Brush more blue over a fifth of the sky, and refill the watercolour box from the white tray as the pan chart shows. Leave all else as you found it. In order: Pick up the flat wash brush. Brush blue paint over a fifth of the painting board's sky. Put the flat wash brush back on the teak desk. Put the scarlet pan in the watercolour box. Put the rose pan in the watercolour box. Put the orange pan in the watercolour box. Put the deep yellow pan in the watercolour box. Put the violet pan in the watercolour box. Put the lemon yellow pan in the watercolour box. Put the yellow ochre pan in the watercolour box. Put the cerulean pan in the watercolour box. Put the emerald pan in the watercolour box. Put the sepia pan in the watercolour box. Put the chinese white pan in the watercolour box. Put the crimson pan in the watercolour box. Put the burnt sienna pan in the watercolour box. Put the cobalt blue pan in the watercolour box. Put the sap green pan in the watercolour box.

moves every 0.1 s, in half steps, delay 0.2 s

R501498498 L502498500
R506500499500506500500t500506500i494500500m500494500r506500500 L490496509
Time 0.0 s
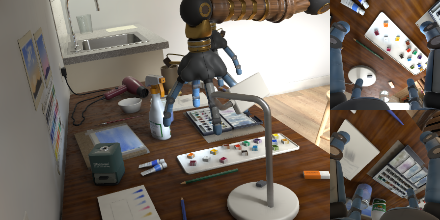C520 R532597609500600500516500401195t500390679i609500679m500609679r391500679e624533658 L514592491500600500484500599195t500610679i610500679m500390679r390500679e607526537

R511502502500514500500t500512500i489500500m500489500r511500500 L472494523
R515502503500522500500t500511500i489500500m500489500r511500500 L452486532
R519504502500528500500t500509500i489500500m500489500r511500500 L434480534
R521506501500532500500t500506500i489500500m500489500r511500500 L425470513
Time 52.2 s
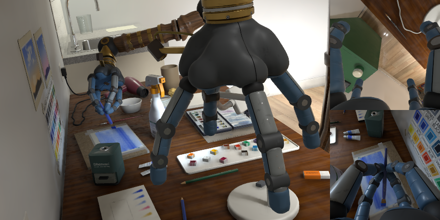C520 R432600551495561421429553545008t500486677i514502677m502514677r487498676e537533604 L514558363500600500478500598195t500610679i610500679m500390679r390500679e542497463

R522498450t504518488
R523498445t504518488
R523498445t504518488
R521498446t504518488
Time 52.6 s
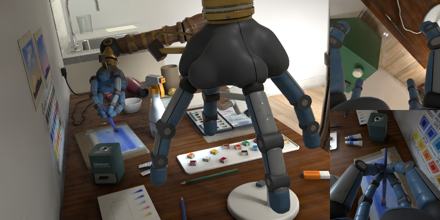C520 R436600541495561421429553546008t500486677i514502677m502514677r487498676e542536600 L514558363500600500478500598195t500610679i610500679m500390679r390500679e542497463

R521498446t504518488
R523498445t504518488
R523498445t504518488
R523498445t504518488
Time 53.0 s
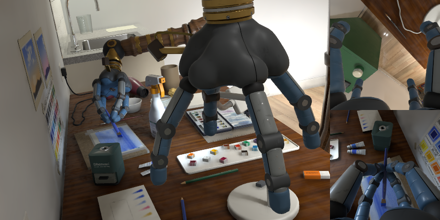C520 R441600528495561421429553546008t500486677i514502677m502514677r487498676e546538596 L514558363500600500478500598195t500610679i610500679m500390679r390500679e542497463

R523500445t504518488
R523498445t504518488
R523498445t504518488
R522498450t504518488
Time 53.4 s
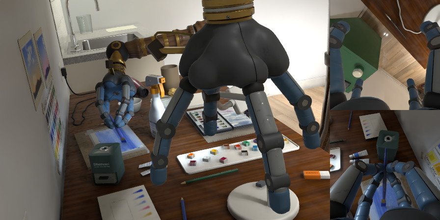C520 R446600515495561421429553546008t500486677i514502677m502514677r487498676e550540591 L514558363500600500478500598195t500610679i610500679m500390679r390500679e542497463

R519498456t504518488
R515496467t504518488
R509490482t504518488
R503482495t504518488
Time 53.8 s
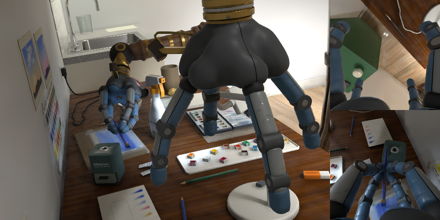C520 R450600504495561421429553546008t500486677i514502677m502514677r487498676e553540588 L514558363500600500478500598195t500610679i610500679m500390679r390500679e542497463

R497476509t504518488
R495476517t504518488
R496484513t504518488
Rt504518488
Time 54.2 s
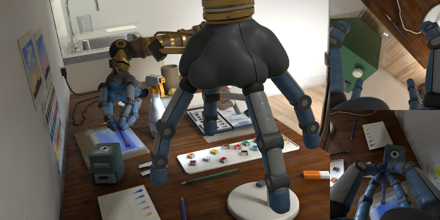C520 R450596504495561421429553546008t500486677i514502677m502514677r486498676e554541587 L514558363500600500478500598195t500610679i610500679m500390679r390500679e542497463

Rt504518488
Rt504518488
R503492504t504518488
R512476502502500500500t504518488
R528458499506498499500t504518488
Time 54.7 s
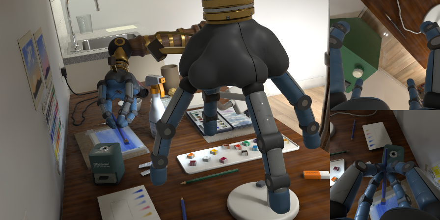C520 R449595505495561421429553545008t500486677i514502677m502514677r486498676e554541587 L514558363500600500478500598195t500610679i610500679m500390679r390500679e542497463

R554452497510494498500t504518488
R576454496514492500500t504518488
R592462495518492499500t504518488
R600466494518492499500t504518488
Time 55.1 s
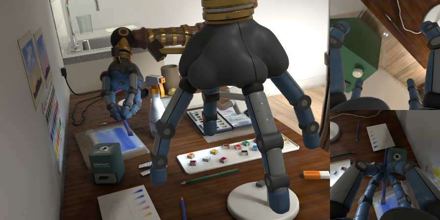C520 R455587504497565424428551547008t500486677i514502677m502514677r486498676e559544588 L514558363500600500478500598195t500610679i610500679m500390679r390500679e542497463

R603470497518490499500t504518488
R602476505520490499500t504518488
R599484520520490499500t504518488
R595494537518490499500t504518488
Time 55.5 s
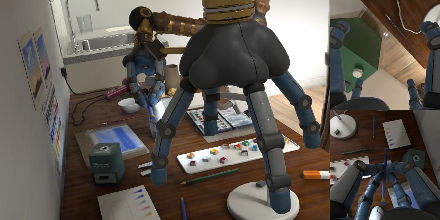C520 R477580504500575433425544550008t500486677i514502677m502514677r486498676e571550591 L514558363500600500478500597195t500610679i610500679m500390679r390500679e542497463

R586506555516492497500t504518488
R575516571514494498500t504518488
R560524583510494498500t504518488
R549532589508494499500t504518488
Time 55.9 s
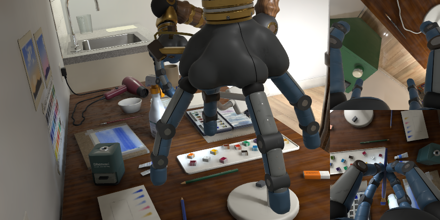C520 R497579512503583445422536551008t500486677i514502677m502514677r486498676e583555597 L514558363500600500478500598195t500610679i610500679m500390679r390500679e542497463

R545534590508496499500t504518488
R544534592508496499500t504518488
R544534592508496499500t504518488
R544534592508496499500t504518488
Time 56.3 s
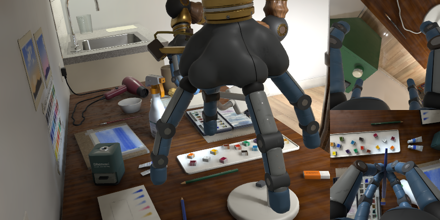C520 R508585531504587450420533551008t500486677i514502677m502514677r486498676e595559608 L514558363500600500478500598195t500610679i610500679m500390679r390500679e542497463

R544536592508496499500t504518488
R543534590508496499500t504518488
R543532590508498501500t504518488
R543532590508498501500t504518488e551496540
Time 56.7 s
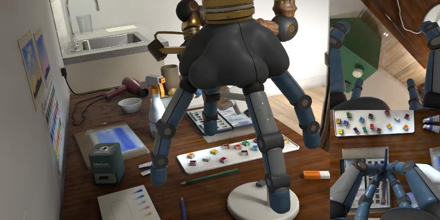C520 R518593551505589455419530550008t500486677i514502677m502514677r486498676e608560618 L514558363500600500478500598195t500610679i610500679m500390679r390500679e542497463

R544530592510496500500t504518488
R546528592510494500500t504518488
R546524592512496502500t504518488
R546524592514496502500t504518488
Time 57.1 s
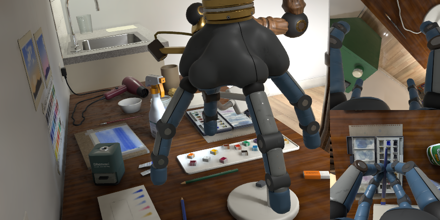C520 R527600572505592461417526550008t500486677i514502677m502514677r486498676e621559627 L514558363500600500478500597195t500610679i610500679m500390679r390500679e542497463

R546522592514494502500t504518488
R544520592514494502500t504518488
R544518592514494502500t504518488e546480535
R546518592514494502500t504518488e547478539
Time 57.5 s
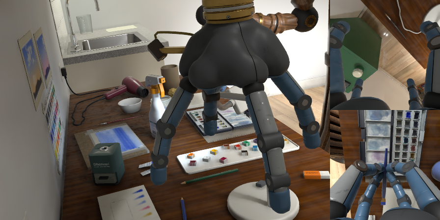C520 R537606593505595470415520549008t500486677i514502677m502514677r486498676e634556635 L514558363500600500478500598195t500610679i610500679m500390679r390500679e542497463

R546518592515494504500t504518488
R546520592515494504500t504518488
R545526588515494504500t504518488
R542534580515494504500t504518488r521516486
